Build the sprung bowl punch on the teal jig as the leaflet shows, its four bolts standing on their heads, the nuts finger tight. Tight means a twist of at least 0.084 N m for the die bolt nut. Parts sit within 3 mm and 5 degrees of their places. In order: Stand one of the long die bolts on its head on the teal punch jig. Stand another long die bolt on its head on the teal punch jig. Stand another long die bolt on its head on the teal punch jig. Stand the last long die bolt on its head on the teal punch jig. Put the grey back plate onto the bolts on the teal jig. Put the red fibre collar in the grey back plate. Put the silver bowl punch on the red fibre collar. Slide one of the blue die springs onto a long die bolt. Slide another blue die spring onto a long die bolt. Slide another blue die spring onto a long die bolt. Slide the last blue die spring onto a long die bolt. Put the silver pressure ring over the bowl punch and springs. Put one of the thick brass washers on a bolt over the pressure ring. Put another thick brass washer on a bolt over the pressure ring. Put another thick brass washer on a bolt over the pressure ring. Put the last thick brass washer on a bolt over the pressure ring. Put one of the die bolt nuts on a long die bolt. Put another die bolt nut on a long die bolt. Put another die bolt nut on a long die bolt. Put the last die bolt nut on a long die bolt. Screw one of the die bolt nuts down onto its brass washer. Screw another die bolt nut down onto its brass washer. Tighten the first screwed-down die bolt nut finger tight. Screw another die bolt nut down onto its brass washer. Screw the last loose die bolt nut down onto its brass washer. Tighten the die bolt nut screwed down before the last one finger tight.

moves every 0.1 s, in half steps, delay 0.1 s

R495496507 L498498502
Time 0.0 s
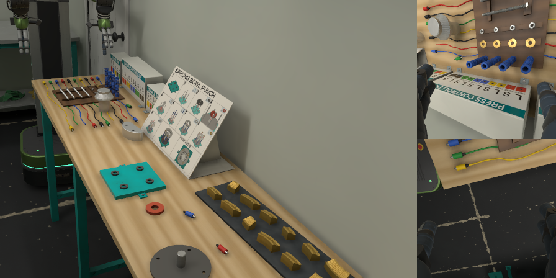C526 R297642745500600500536500407126t500425646i512574647m488574647e266555801 L388641765517588455468548582126t500575645i512426647m488426647e352582857

R500498500495500497500
R508502486489500494500
R512506478482496489500
R516506475477486484500
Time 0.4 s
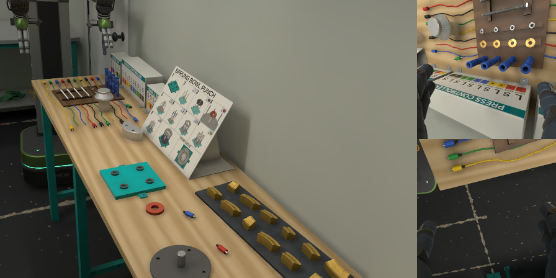C526 R299642742503600495537495407126t500425646i512574647m488574647e266555801 L388641765517588455468548582126t500575645i512426647m488426647e352582856

R518508489476470480500
R520506509476452478500
R523506527478442479500
R526504536480436479500
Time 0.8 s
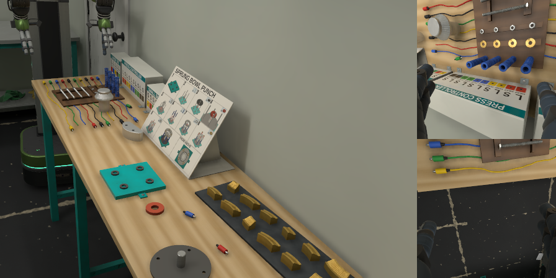C526 R303644742517597484555477420126t500425646i512574647m488574647e261572812 L388641765517588456468548582126t500575645i512426647m488426647e352582857

R529504540482432481500
R530506544483432483500
R531508548483430487500
R529508552484430489500
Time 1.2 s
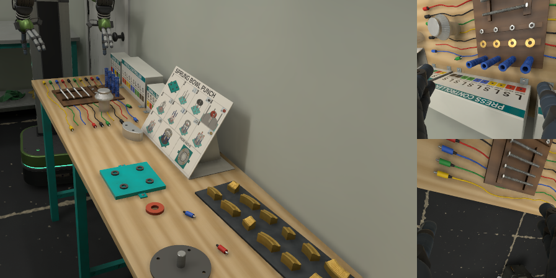C526 R309645748534593485579464450126t500425646i512574647m488574647e259583822 L388641765517588456468548582126t500575645i512426647m488426647e352582856

R528506554484430491500
R528506558484430491500
R526506558485430493500
R527508560485430494500
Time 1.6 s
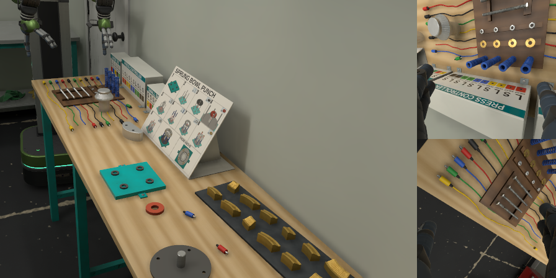C526 R314647758543590493589456490126t500425646i512574647m488574647e256590832 L388641765517588456468548582126t500575645i512426647m488426647e352582856

R525508563483430497500
R523508565484430499500
R521508565482430501500
R522508567482430501500
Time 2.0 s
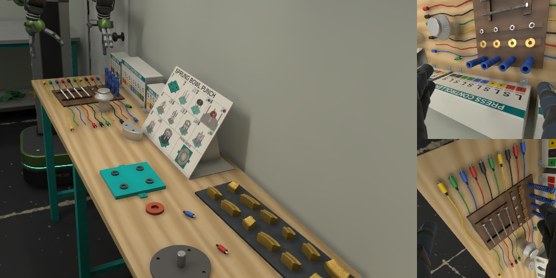C526 R318648768545589503585456531126t500425646i512574647m488574647e254595840 L388641765517588456468548582126t500575645i512426647m488426647e352582856

R520508568482432503500
R520508570481432505500
R520508570479432508500
R520508570479432508500
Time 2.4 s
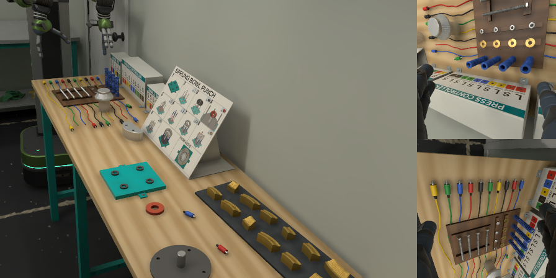C526 R322650780539591510566464567126t500425646i512574647m488574647e252599849 L388641765517588456468548582126t500575645i512426647m488426647e352582856

R518508568477432510500
R518508568478432512500
R518506568476434514500
R518506568474434515500
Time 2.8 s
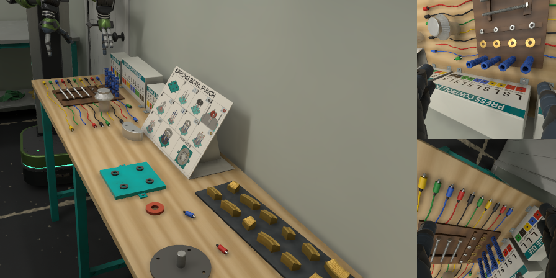C526 R325651791528595512535478591126t500425646i512574647m488574647e249602856 L388641765517588456468548582126t500575645i512426647m488426647e352582856

R517506566472436515500
R517506566472436515500
R519506566470438517500
R521504563470440517500
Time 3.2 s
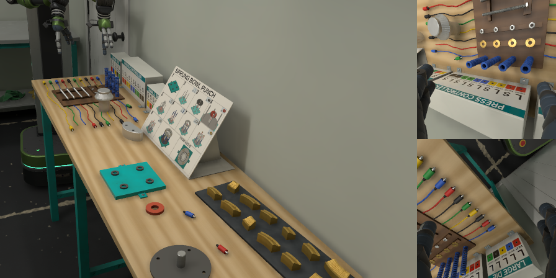C526 R329653802516599504499496600126t500425646i512574647m488574647e246604863 L388641765517588456468548582126t500575645i512426647m488426647e352582856

R522504559470446517500
R521502551474454515500
R519502541480466512500
R516502532485476509500
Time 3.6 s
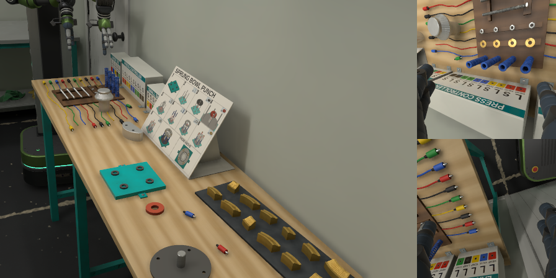C526 R332653811506599491471511595126t500425646i512574647m488574647e244605868 L388641765517588455468548582126t500575645i512426647m488426647e352582856

R510500521491484506500
R504500511
hold
hold
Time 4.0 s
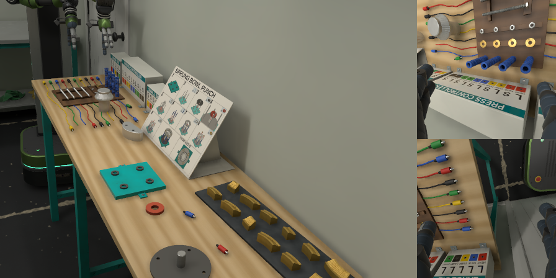C526 R334654813505599487464513592126t500425646i512574647m488574647e244605868 L388641765517588455468548582126t500575645i512426647m488426647e352582856

hold
hold
hold
R496498503
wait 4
B500497503
B500492509
R496498501 B501486515
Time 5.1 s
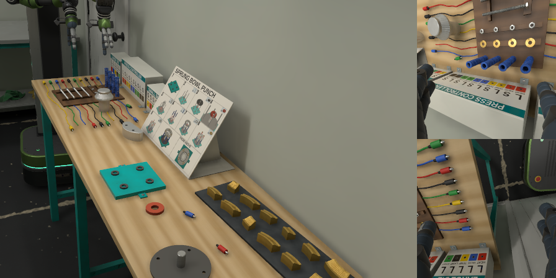C526 R334654814505599487463513592126t500425646i512574647m488574647e243605868 L389641765517588456467548582126t500575645i512426647m488426647e352582857

B501481521
B501475527
B501470533
B502465538
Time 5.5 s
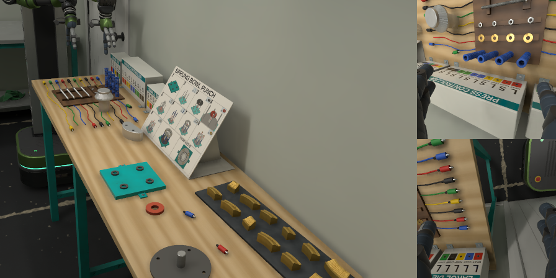C526 R332653814505599488457513589126t500425646i512574647m488574647e238605862 L390641770520588457462548579126t500575645i512426647m488426647e347582859

B503461543
B504456549
B504451554
B504447559
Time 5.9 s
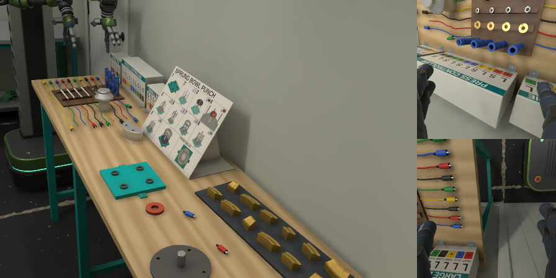C526 R330653816507599488446513583126t500425646i512574647m488574647e229605849 L393641779526588460452548574126t500575645i512426647m488426647e338582861

B505444563
B505440566
B506436570
B506433573
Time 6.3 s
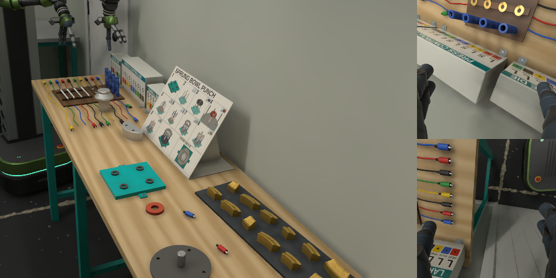C526 R325653817509599490431513572126t500425646i512574647m488574647e220605831 L394641793533588465439548564126t500575645i512426647m488426647e325582863

B507431577
B507429579
B508428581
B508426582
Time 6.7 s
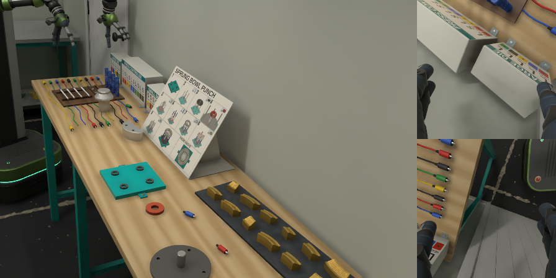C526 R320653817511599492417513554126t500425646i512574647m488574647e215605807 L393641809540588474427548548126t500575645i512426647m488426647e309581862

B508425583
B508424584
B508424585
B508424585
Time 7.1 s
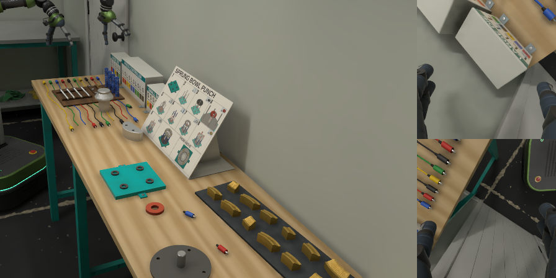C526 R315653816513599495406513533126t500425646i512574647m488574647e215605781 L387641826545588484417548529126t500575645i512426647m488426647e293581858

B508424584
B507425583
B507427581
B507429579
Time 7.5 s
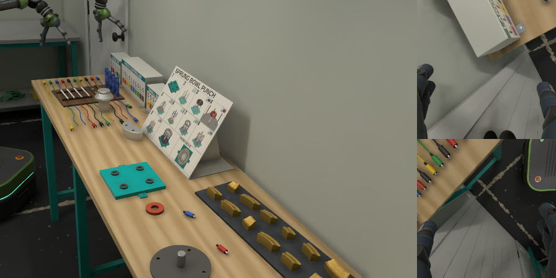C526 R310653814513599498401513509126t500425646i512574647m488574647e221605756 L377641841548588495413548508126t500575645i512426647m488426647e279581849

B507430577
B507433575
B506436572
B506439568
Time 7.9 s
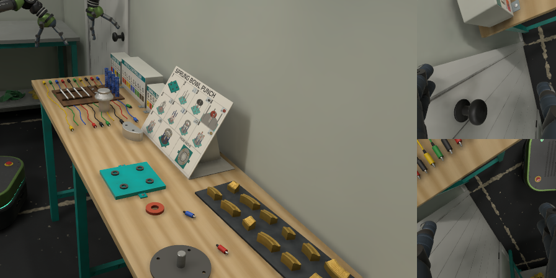C526 R306653811513599501402513487126t500425646i512574647m488574647e232605735 L366641852547588506413548489126t500575645i512426647m488426647e268581839

B505442564
B504446559
B503450555
B503455550
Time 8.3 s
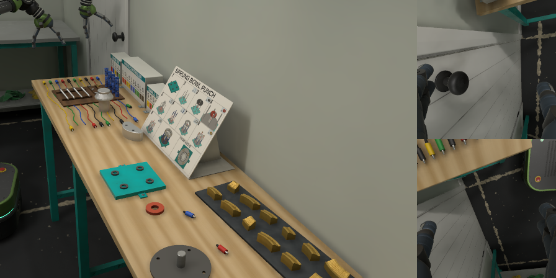C526 R303653808513599504406513469126t500425646i512574647m488574647e244605720 L355641859545588515416548473126t500575645i512426647m488426647e261582828

B503459545
B503464540
B502469535
B502474529
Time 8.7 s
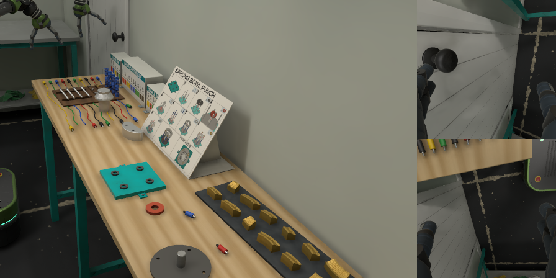C526 R301653805512599506410513458126t500425646i512574647m488574647e253605712 L346641863543588520421548463126t500575645i512426647m488426647e257582821

B501479522
B501485517
B500491511
B500495505
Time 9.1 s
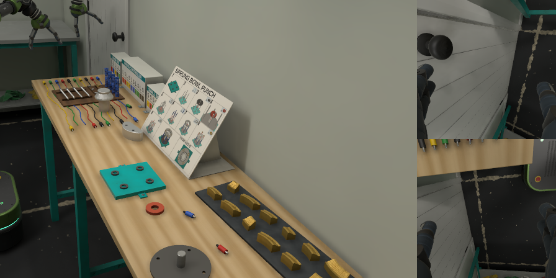C526 R301653804512599506413513452126t500425646i512574647m488574647e258605708 L342641865542588523423548458126t500575645i512426647m488426647e256582817

B500494501
B500487500
B500476500
B500464500
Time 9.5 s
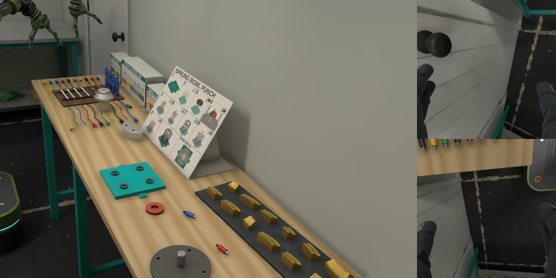C526 R302654803512599506414513452126t500425646i512574647m488574647e261605704 L342642863542588523423548457126t500575645i512426647m488426647e258582813

B500454500
B500446500
B500440500
B500436500
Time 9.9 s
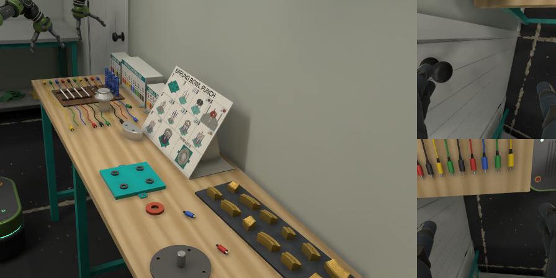C526 R312653784512599506413513452126t500425646i512574647m488574647e271605685 L353641844542588523423548457126t500575645i512426647m488426647e269582794

B500433500
B500432500
B500432500
B500434500
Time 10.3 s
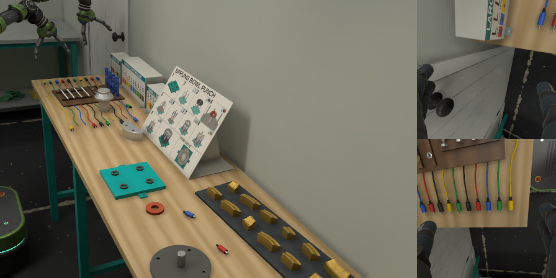C526 R325653760512599506414513452126t500425646i512574647m488574647e285605660 L366641821542588523423548457126t500575645i512426647m488426647e282582769

B500438500
B500444500
B500451500
B500460500
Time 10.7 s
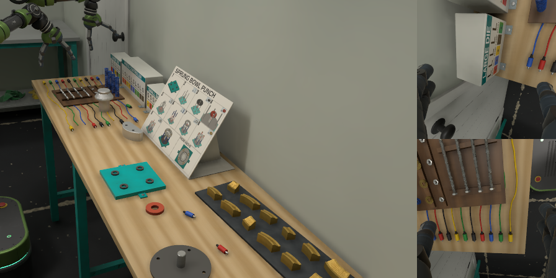C526 R338653737512599507413513452126t500425646i512574647m488574647e296605639 L379641797542588523423548457126t500575645i512426647m488426647e294582748

B500470500
B500481500
hold
hold
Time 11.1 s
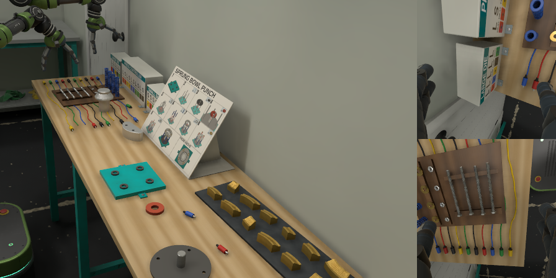C526 R344653727512599507413513452126t500425646i512574647m488574647e301605632 L385641788542588524423548457126t500575645i512426647m488426647e298582741

hold
hold
hold
hold
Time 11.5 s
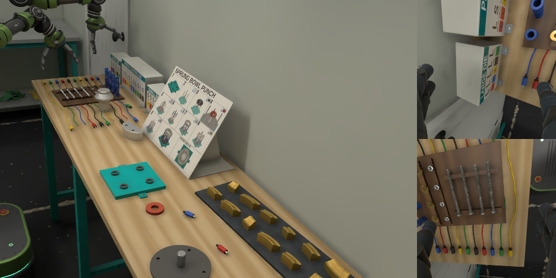C526 R343653729512599506414513452126t500425646i512574647m488574647e301605632 L383641789542588523423548457126t500575645i512426647m488426647e298582741

hold
hold
hold
hold
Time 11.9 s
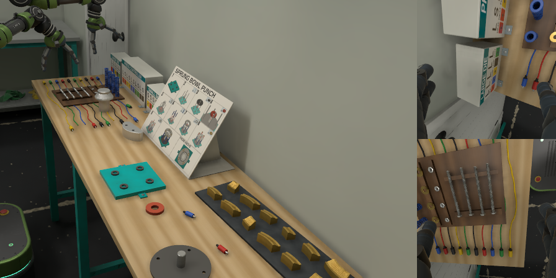C526 R343653727512599506413513452126t500425646i512574647m488574647e301605632 L384641788542588523423548457126t500575645i512426647m488426647e298582741

R502516500500498500500t500503500i500497500m500497500 L493498493494494499500
R510536496500496500500t500512500i500489500m500489500 L487498486488488500500
R514564489500494500500i500488500m500488500 L482498479480478499500
R515582481502494500500t500511499i500489499m500489499 L477498473471470499500
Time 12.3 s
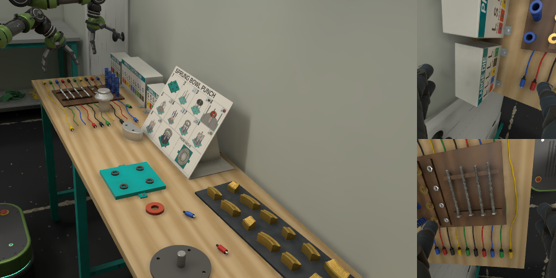C526 R344657728512599506414513450117t500433646i512566647m488566647e301605631 L383641788541589521425546452126t500575645i512426647m488426647e298582741

R516590473t500511499i500490499m500490499 L475498470463460498500
R515588471502496500500t500511500i500489500m500489500 L475500470457454497500
R510572478t500512500i500488500m500488500 L475500470453450498500
R506554485t500513500i500487500m500487500 L475502472451448496500
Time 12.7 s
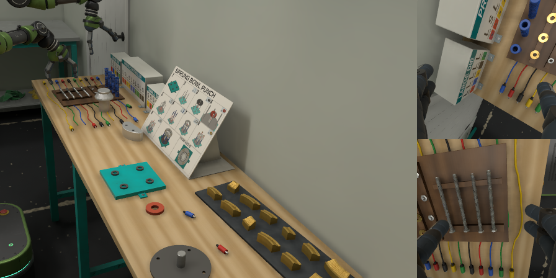C526 R347672724511599507416513448090t500446645i512553647m488553647e301605629 L379642783538592511440534427126t500575645i512426647m488426647e294584743

R501530492t500512500i500488500m500488500 L475502474451448496500
Rt500512500i500488500m500488500 L473504474451448496500
Rt500512500i500488500m500488500 L473504474451448496500
Rt500512500i500488500m500488500 L471504475451448496500
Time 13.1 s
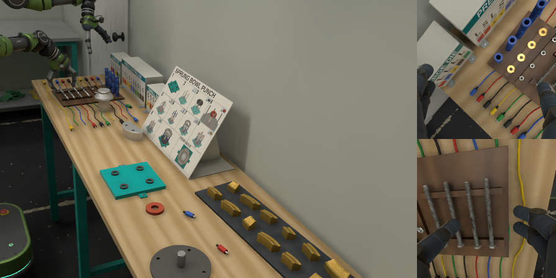C526 R348678723511599507416514448061t500461646i512538647m488538647e301605629 L375642778538592496467510406126t500575645i512426647m488426647e289587745

R500498498t500512500i500488500m500488500 L469506475451448496500
Rt500512500i500488500m500488500 L465506476451448496500
Rt500512500i500488500m500488500 L461506474451446496500
Rt500505500i500495500m500495500 L459508473451446496500
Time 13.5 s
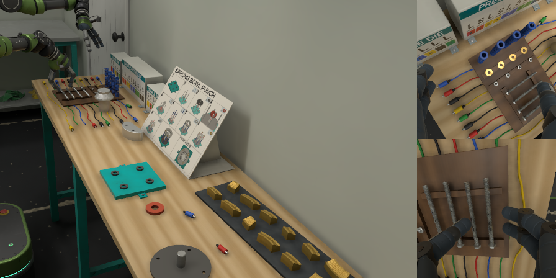C526 R348678723511599507416514448032t500475646i512524647m488524647e301605629 L370643774543588482497482402126t500575645i512426647m488426647e280592743

Rt500508497i500494498m500494498 L454510469451448496500
Rt500503500i500497500m500497500 L450510468451448496500
Rt500506498i500496499m500496499 L445512465451448496500
Rt500514494i500489496m500489496 L439512464451448496500
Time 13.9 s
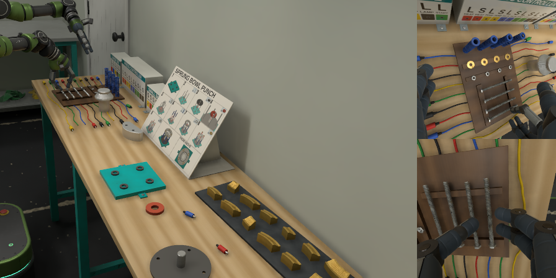C526 R348678723511599507416514448018t500483645i512518646m488518646e301605629 L362645769552581472526454415126t500575645i512426647m488426647e267599736

Rt500500501i500499500m500499500 L432514461451448496500
Rt500506498i500494498m500494498 L428514458451448496500
Rt500493504i500503503m500503503 L421514455453448498500
Rt500501500i500499500m500499500 L419514453455450498500
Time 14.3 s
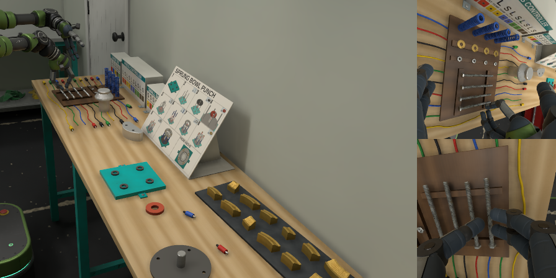C526 R348677723511599507416514448006t500490643i512512644m488512644e301605629 L351647763562571468548433444126t500575645i512426647m488426647e252605722

Rt500495503i500504502m500504502 L425512456459456497500
Ri500502501m500502501 L436512460465462498500
L454508471473472498500
Rt500498500 L468506479482480499500
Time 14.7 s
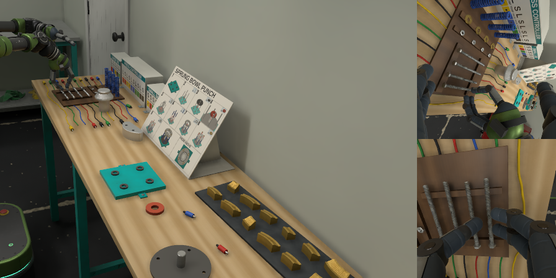C526 R348677723512599507416514448013t500485645i512515646m488515646e301605629 L339649756571563469558422475126t500575645i512426647m488426647e241606707

L482502489
L491502493
hold
hold
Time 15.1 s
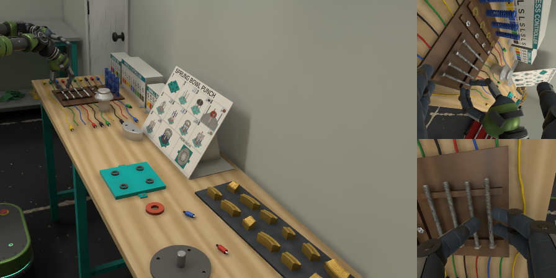C526 R348678723511599507416514448014t500484645i512515647m488515647e301605629 L336650754574561470559421483126t500575645i512426647m488426647e239606704

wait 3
L499498496
hold
hold
R498520500 L497498496
R498542502500500498500
R498552502
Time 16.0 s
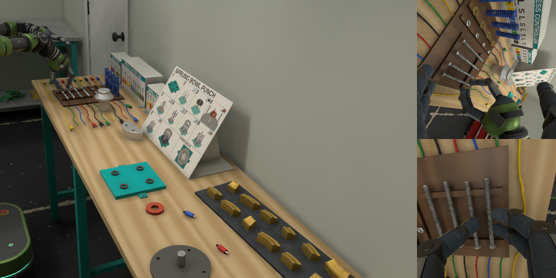C526 R348679723512599507416514448014t500484645i512515647m488515647e302605630 L336650754573561470559421483126t500575645i512426647m488426647e239606704

R498546500 L500498498
R498528498
hold
hold
